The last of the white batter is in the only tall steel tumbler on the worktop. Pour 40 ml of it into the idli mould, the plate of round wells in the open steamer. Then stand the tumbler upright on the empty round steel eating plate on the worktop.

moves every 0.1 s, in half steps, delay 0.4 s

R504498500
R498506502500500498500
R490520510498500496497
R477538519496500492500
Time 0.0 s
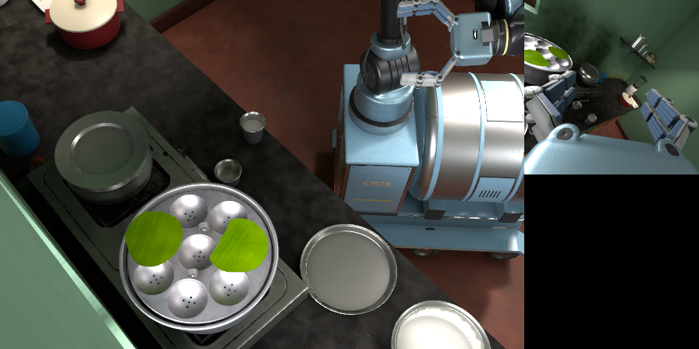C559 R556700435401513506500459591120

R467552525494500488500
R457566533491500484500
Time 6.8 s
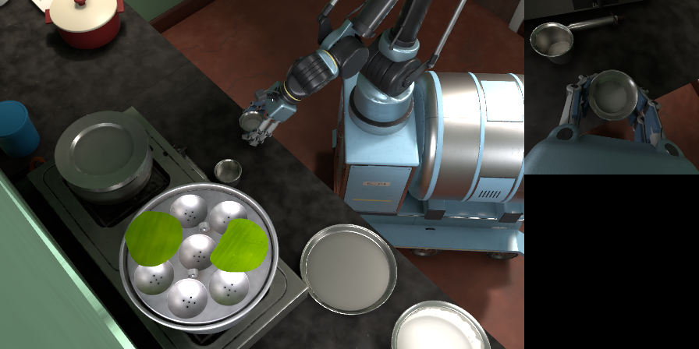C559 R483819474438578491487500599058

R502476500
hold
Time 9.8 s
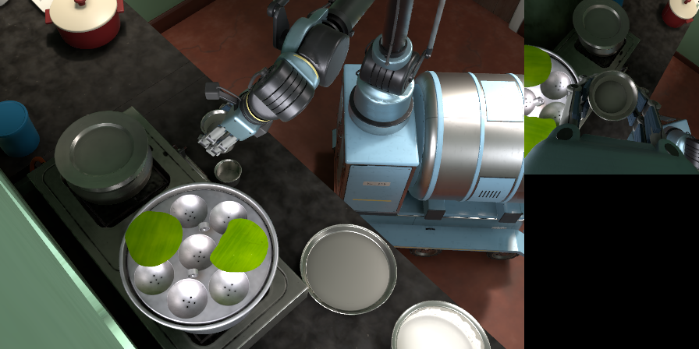C559 R468739409454585525547499588058

R492516434479502469500
R494514446479500467500
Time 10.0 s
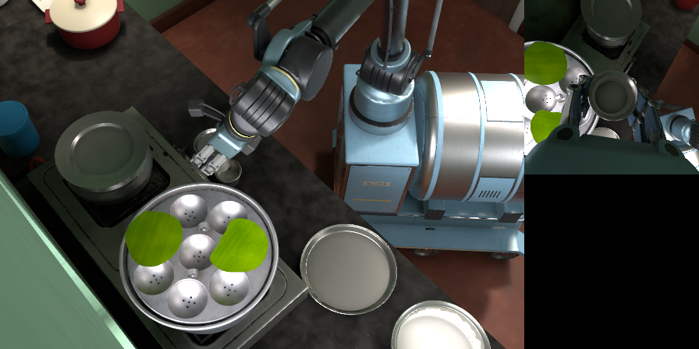C559 R466740398464591522550499587058

R495514460479500467500
R497510472479500467500
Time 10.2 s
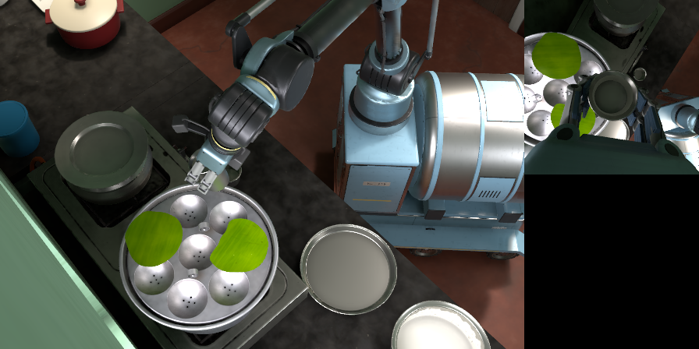C559 R465742390475596516551499586058

R501508484479500467500
R502504494479500467500
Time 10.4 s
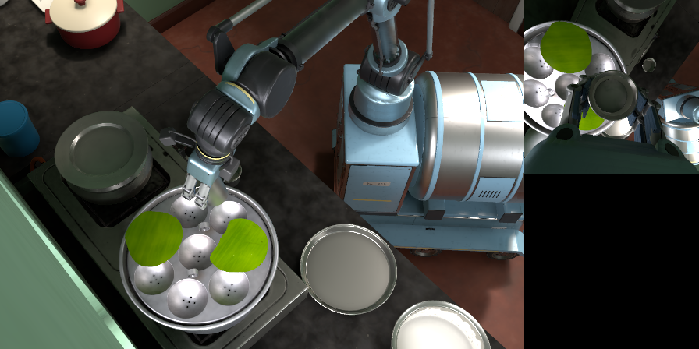C559 R464744384487599509551499586058

R502500498479500469500
R502500500481500471500
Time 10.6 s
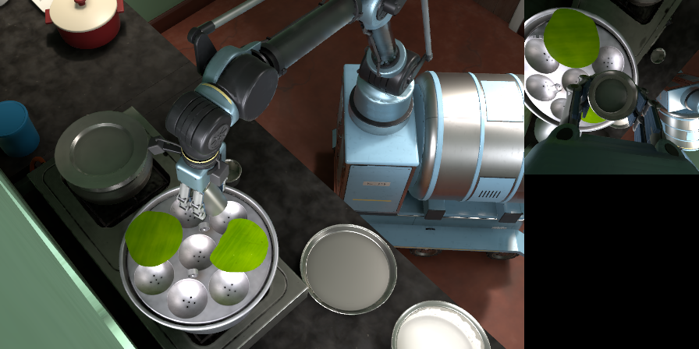C559 R464745380498600502551499586058

R502502502483500473500
R500502504485500476500
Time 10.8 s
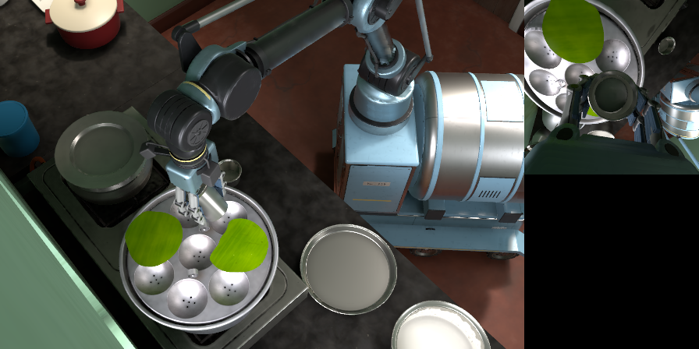C559 R464746379510599495551499586058

R500502504485500480500
R502500504487500482500
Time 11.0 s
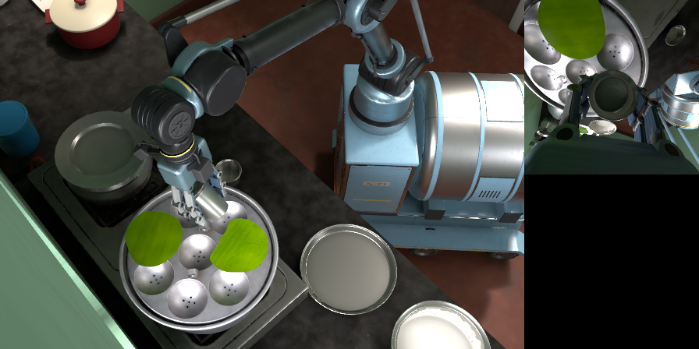C559 R464747379521597488551499586058

R502500502491500484500
R500500502494500488500
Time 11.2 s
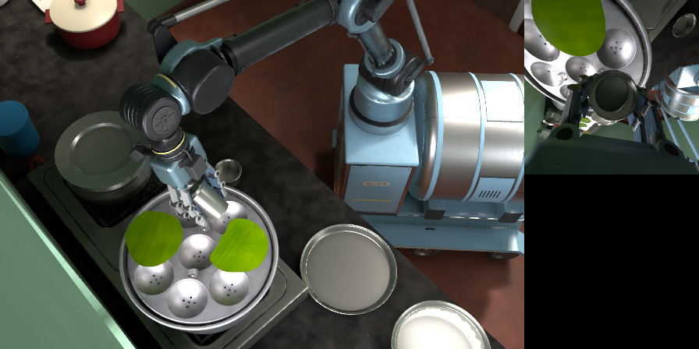C559 R463747379529594483551499586058

R500498502496500494500
hold
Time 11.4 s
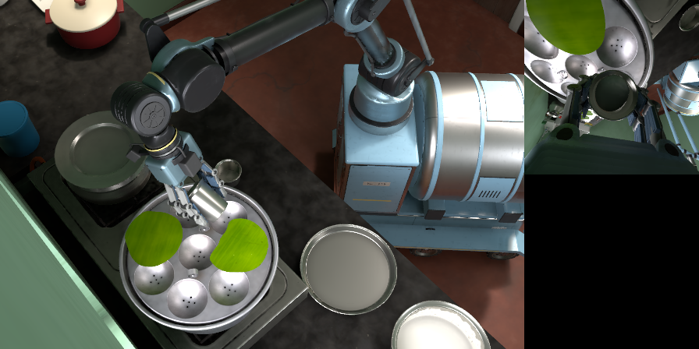C559 R463748380535591479552500586058

hold
hold
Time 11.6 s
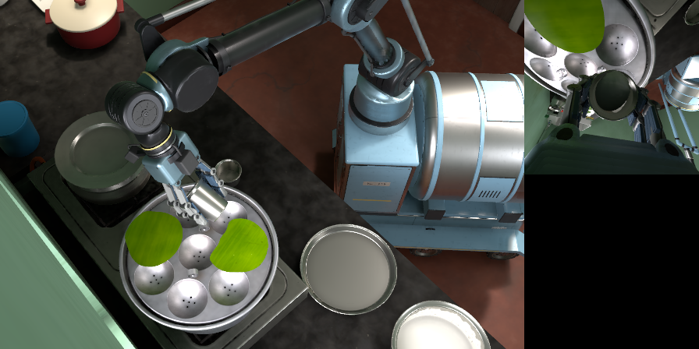C559 R463748380539589477552500586058

hold
hold
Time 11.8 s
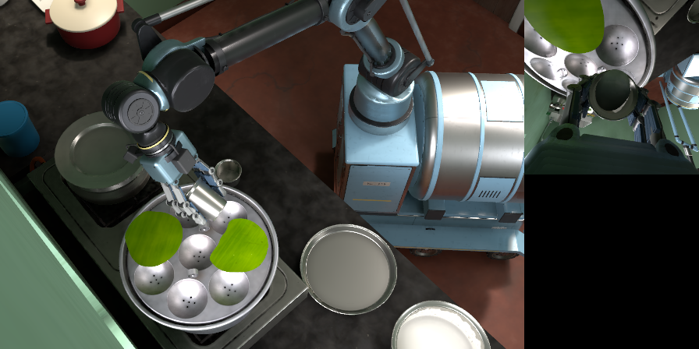C559 R463748380540588476551500586058

hold
hold
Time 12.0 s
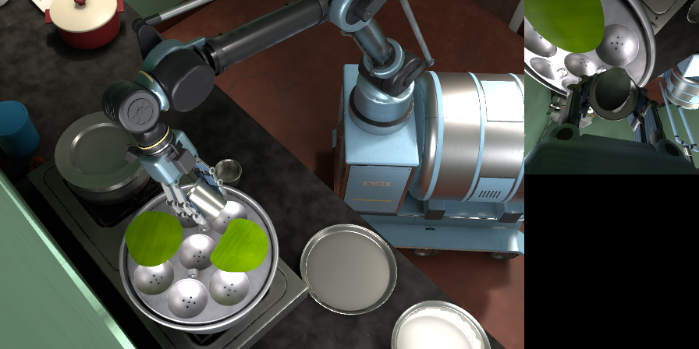C559 R463748380540589476551500586058

R502500500496500494500
R500502500492500486500
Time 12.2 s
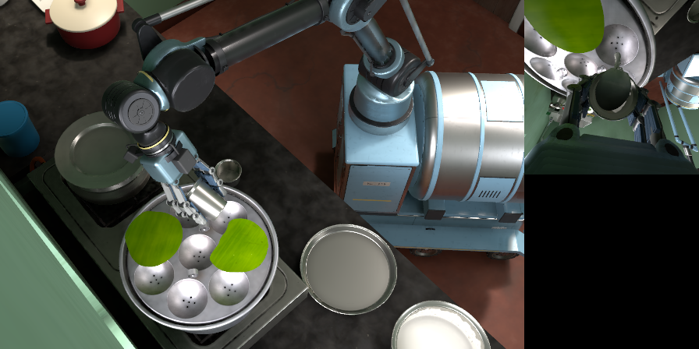C559 R463748380540589476551500586058

R496502502489500482500
R496498502487500480500
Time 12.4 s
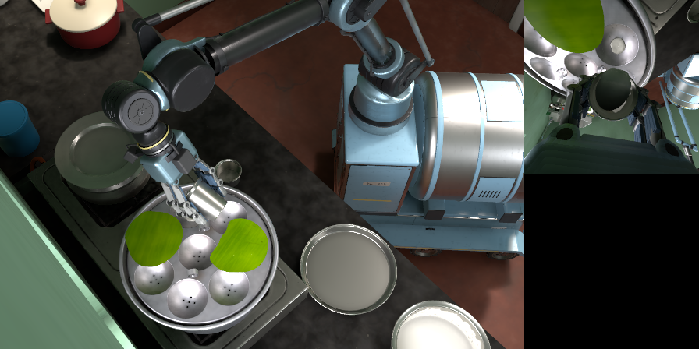C559 R463748380540589476551500586058

R496492504487500476500
R496490504487500476500
